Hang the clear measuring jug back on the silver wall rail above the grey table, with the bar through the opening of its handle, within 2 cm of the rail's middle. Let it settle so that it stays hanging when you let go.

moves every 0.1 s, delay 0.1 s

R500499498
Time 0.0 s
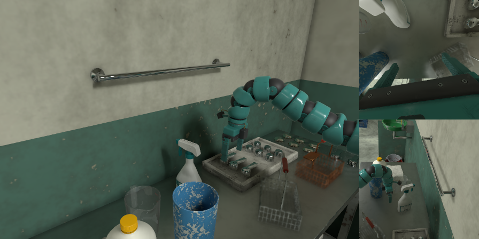C520 R554612451500600499565501576110e601556425

R492493503502500504500
R501491497500500499500e499494501
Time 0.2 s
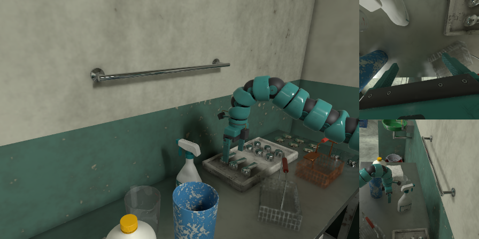C520 R552611453496600502566501575110e602554425

R509485493498500496500e499481500
R506477495e501473501
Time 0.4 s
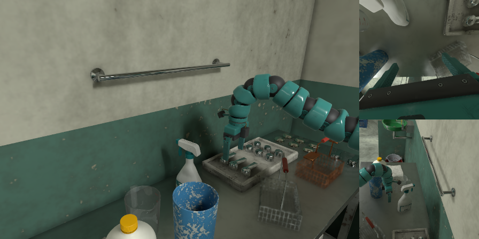C520 R553608452498600501566500575110e601553425

R503472498
R500480498e499484502
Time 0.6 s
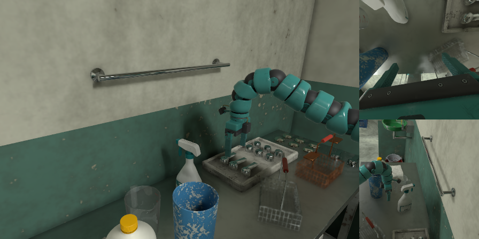C520 R555603451500600500566500575110e602547425

R500489499e499488500
hold
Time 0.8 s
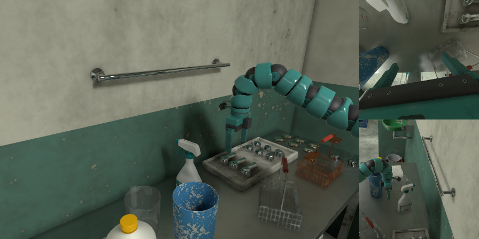C520 R555600451500600500566500575110e602543425

hold
hold
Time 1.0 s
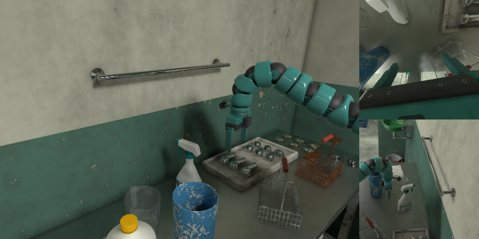C520 R555599452500600500566500575110e602541425

hold
hold
R500499498
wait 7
R492498499500499503500
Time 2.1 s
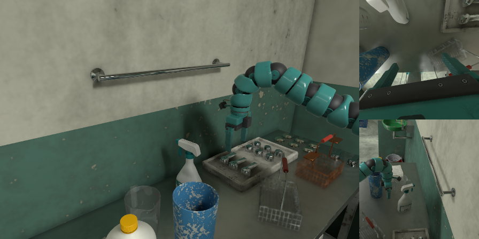C520 R555599452500600500566500575110e602542425

R481496500500498506496
R468495500500497509500e487507505
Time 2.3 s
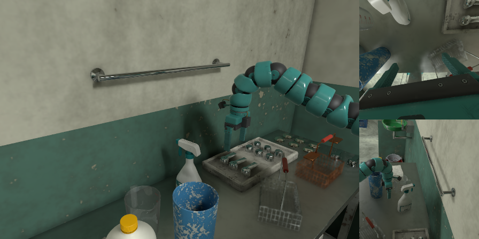C520 R552599452497600500565502576110e602542425

R456494500499496512492e483509506
R445493500499495517500e482508507
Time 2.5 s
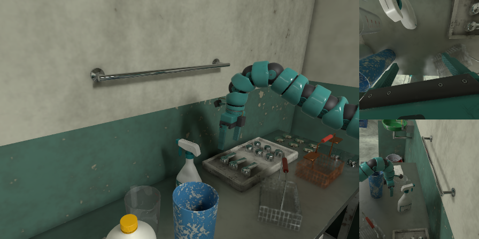C520 R545598452490599499563507577109e599543426

R438492499499494520496e481508505
R435493497499493522500
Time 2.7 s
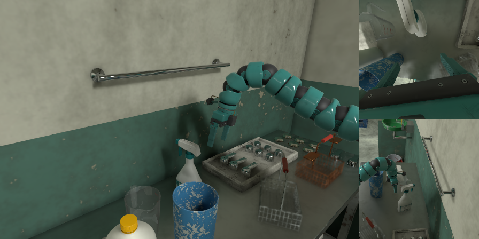C520 R532597453478597497558516580098e595544427

R435493496499494523494
R434494493499494524500
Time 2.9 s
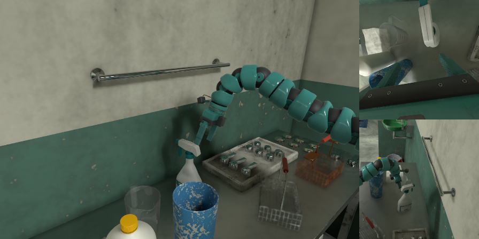C520 R519596452463593494551525582092e590546429

R435498489498494524493
R436501486498494526500
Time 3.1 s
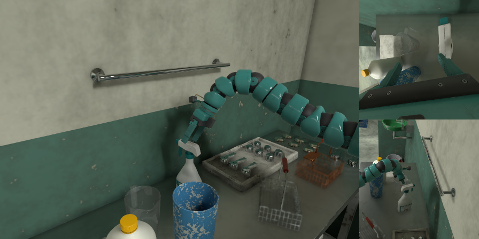C520 R505595451449585491542534584085e586551429

R438504482498495527490
R445513476499495528500e491547491
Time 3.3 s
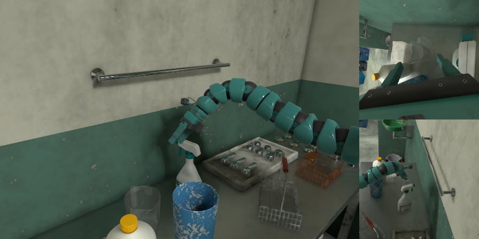C520 R492596448435575486531543585076e581558429

R455521474500497526486e498544487
R475532475504501520500e509543480
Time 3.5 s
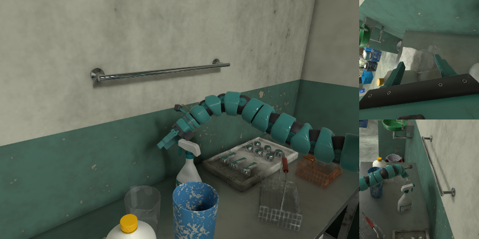C520 R481599444423561483520549585064e578567427

R490541476507504513489
R500532483507505506500
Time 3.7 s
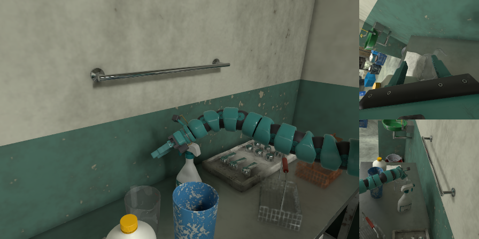C520 R476608439416552486515548586051e579576424

R502519491506505500500
R503515495506504497500e502503490
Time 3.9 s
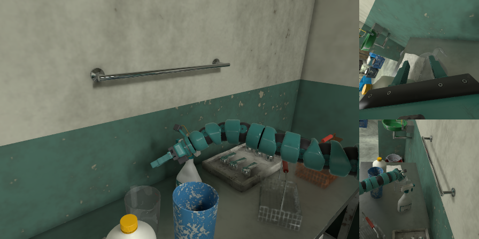C520 R476613436414550491517544588050e582582419

R502513496506503497500e498515487
R501511497505503497500e494525483
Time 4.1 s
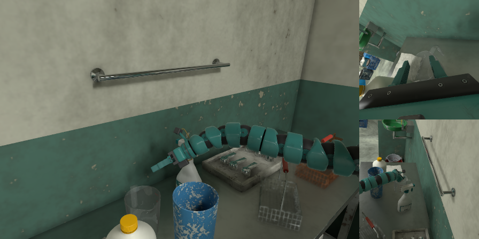C520 R476617435415552496520540590050e582581416

R500510498505504496500e488529477
R502514501506506495493e485530472
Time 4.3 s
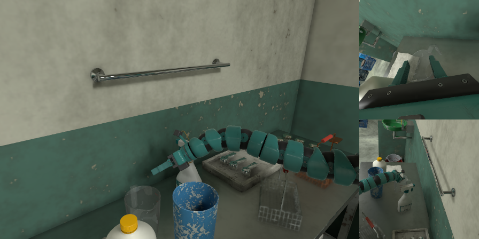C520 R477619435416554499523536590050e582586413

R501522503509508491500e479524469
R497526504511510487489e472517467
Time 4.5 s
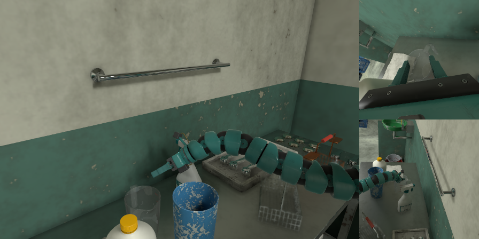C520 R477622436419558506529531591050e579592407

R493521504512510487500e468510473
R492517503510508489500e473507480
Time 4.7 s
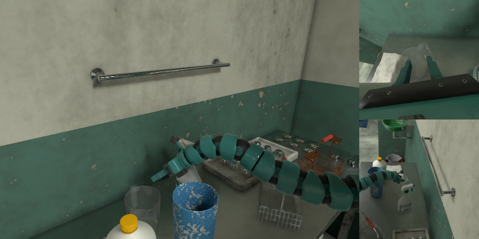C520 R476628437425564516537521590039e573596400

R493509502508506493500e478505487
R495504500506504495500e484503490
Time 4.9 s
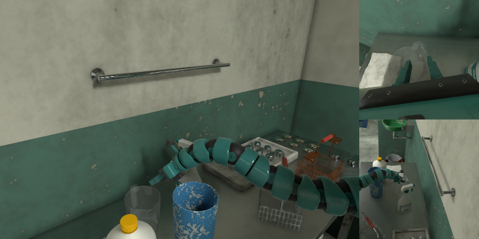C520 R475631438431568524543512589039e568598396

R497501499
hold
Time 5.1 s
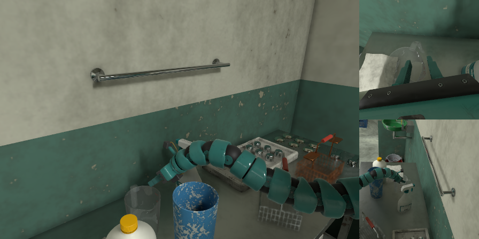C520 R474632438434569528545508589039e564599393

hold
hold
hold
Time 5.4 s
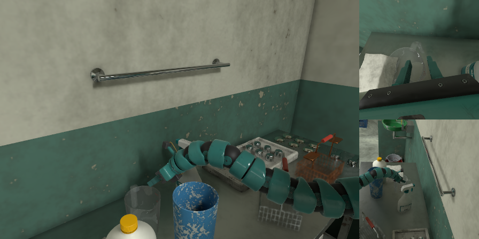C520 R473632438434569528546507589039e564599393

hold
R501498498
R501498497
hold
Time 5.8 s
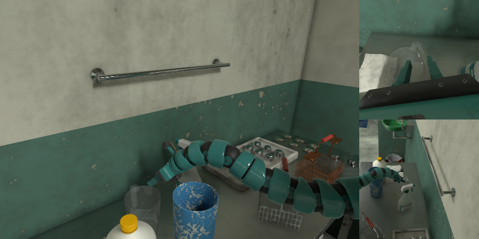C520 R473632438434569528546507589039e564599393

hold
hold
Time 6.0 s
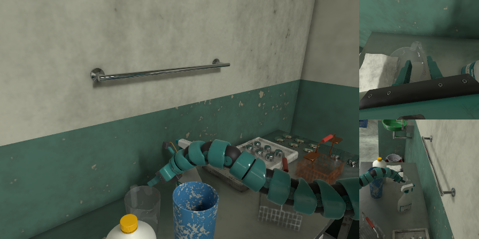C520 R474632438434569528546507589039e564599392

R499504500
R497511502500499500500
R494518504
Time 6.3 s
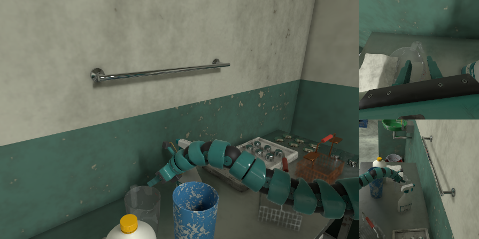C520 R473633438434569528546507589039e564599393

R492522504500499500476
R492521502
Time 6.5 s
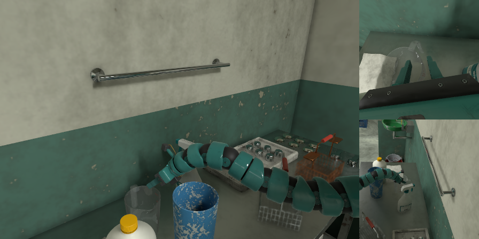C520 R472636440434569528545507589039e564600395

R493518503
R493514501
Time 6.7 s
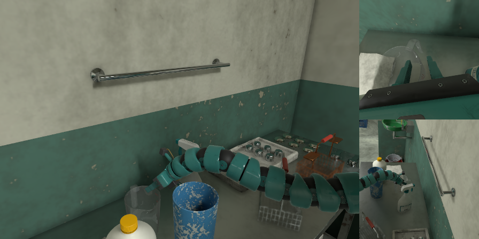C520 R470641441434570527545507589039e563600398

R495510501
R498506499
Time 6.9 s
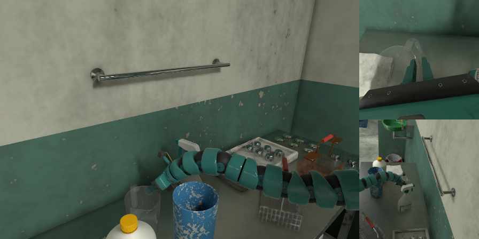C520 R469645442433569528545507589015e562600399

hold
hold
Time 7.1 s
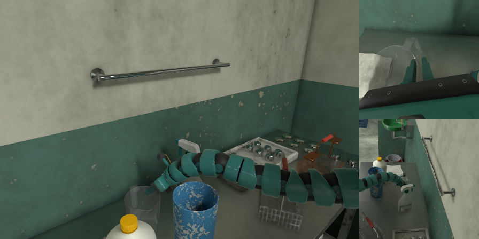C520 R468647442434570527544507589015e562601400

R500499499500500500494
R500499499
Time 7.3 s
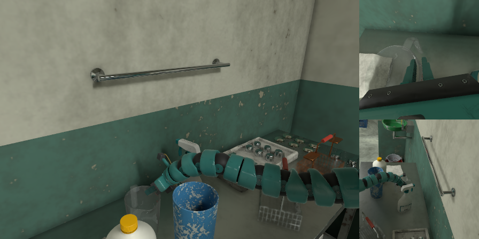C520 R468646442433569527544508589015e562601400

hold
hold
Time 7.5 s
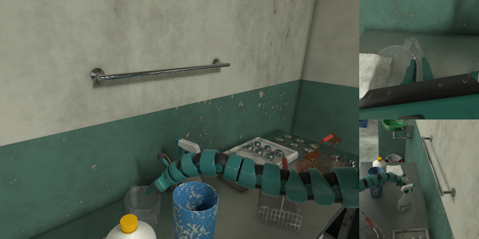C520 R468646442433570527544508589009e561600400

R500499499501500500497
hold
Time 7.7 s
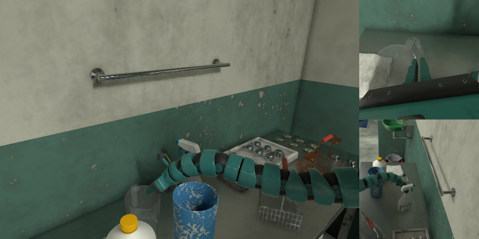C520 R468646442434570527544508589008e561600400

R501497499
R501491499500500501500
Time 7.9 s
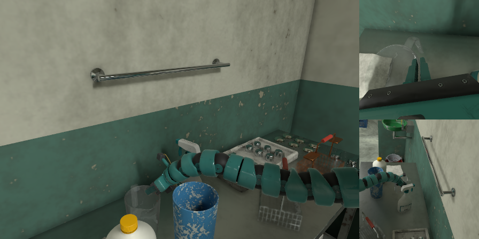C520 R468646442434570528544507589007e561600400

R501482499
R503470499500499501497
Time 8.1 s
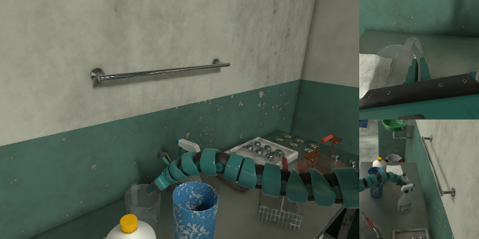C520 R468644442433569528545507589007e562600400

R504460500500499501500
R507451503500499502500
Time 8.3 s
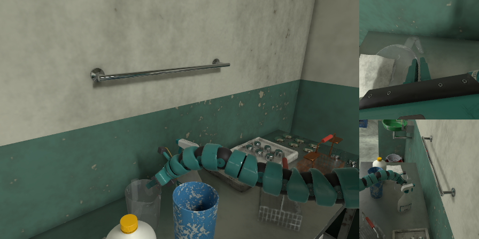C520 R469637442433569527544507590007e562598400

R510446505501499503500
R513445507501498504500
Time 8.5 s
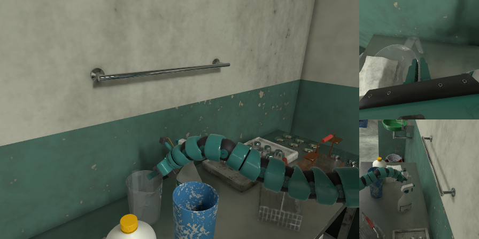C520 R471627444432568527543508590007e563594400

R515445509501498504500e512477511
R518447510501498504500
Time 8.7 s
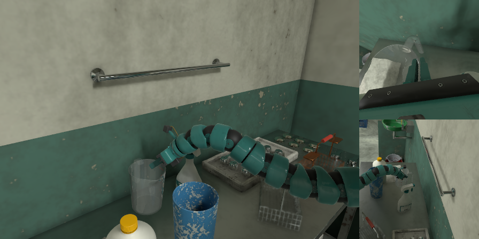C520 R474616445429566526542508591007e565591401

R519446510501499504500
R522448512501499504500
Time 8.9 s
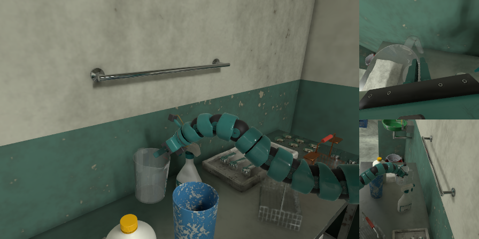C520 R477605448427563526540509591007e568586403

R523448512502498504500
R525449513502498504500
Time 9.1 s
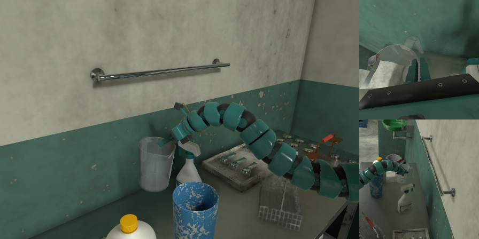C520 R482594450425561526539509592007e570582405

R526450513502499505500
R527450513503498506500
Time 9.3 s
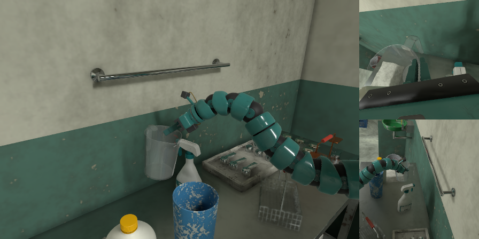C520 R488584453423559526538509592007e573578408

R526451512503498506500
R527450513504498506500
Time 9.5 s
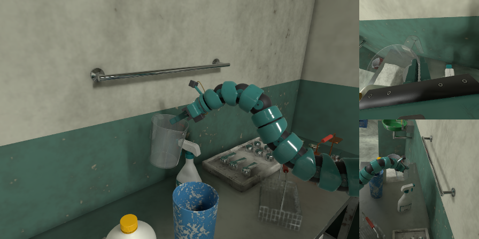C520 R493574456421555526536508593007e576574411

R527449512505497507500
R528450512505497508500
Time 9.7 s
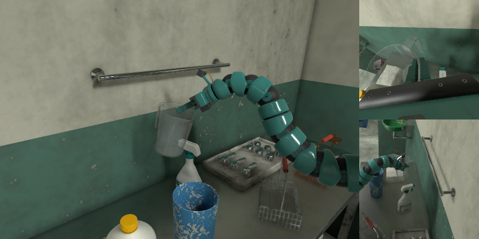C520 R499564459418551526534507594007e580570415

R529451512505498508500
R529451510506498507500
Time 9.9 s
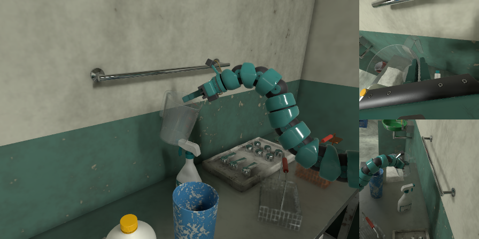C520 R505554462415545526532506595007e586566419

R529451510507499506500
R530452510507500505500
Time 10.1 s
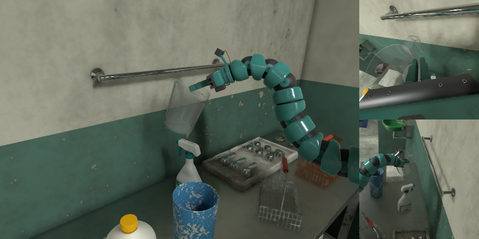C520 R511543465412540527530502595007e591562423

R531453509507500503500
R533454509507502501500
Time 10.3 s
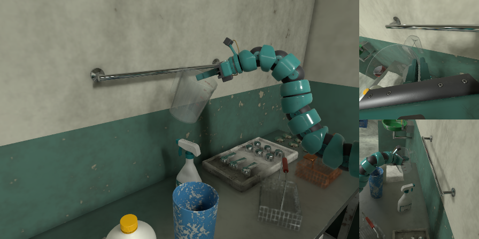C520 R517534467411536529531499595007e597557427

R532454507508503499500
R527458506508503498500
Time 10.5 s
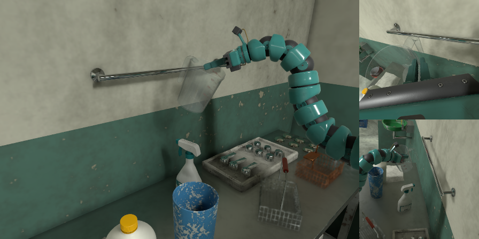C520 R525524469412535532532494595007e603550430

R520462504508503498500
R513471503507503499500
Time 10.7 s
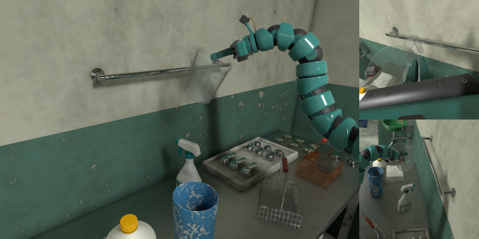C520 R530516471413535536534487593007e608542432

R506479500505502500500
R502489499503501500500
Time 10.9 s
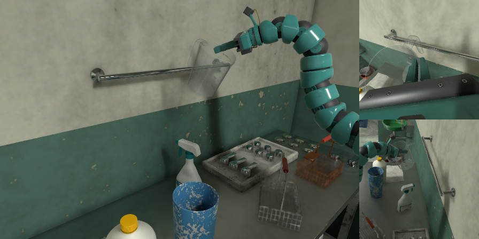C520 R532510472414534539535482592007e610537432

hold
hold
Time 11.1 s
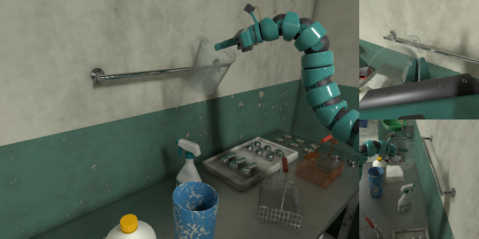C520 R532509472415533540536481591007e611535432

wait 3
R500499497
hold
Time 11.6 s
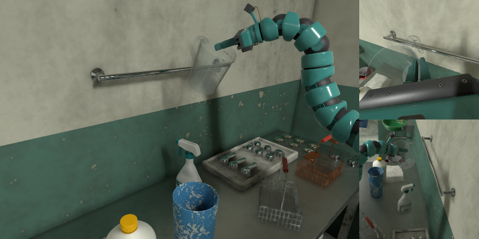C520 R532509472415533540536481591007e611535432

hold
hold
R497499503500500501500
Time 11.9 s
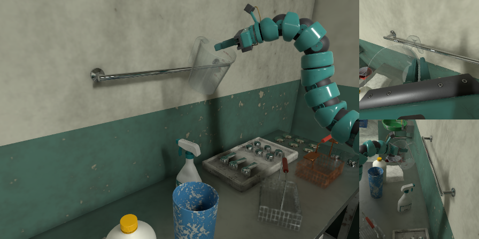C520 R532509472415533540536481591007e611535432

R492499509
R487500516501500501500
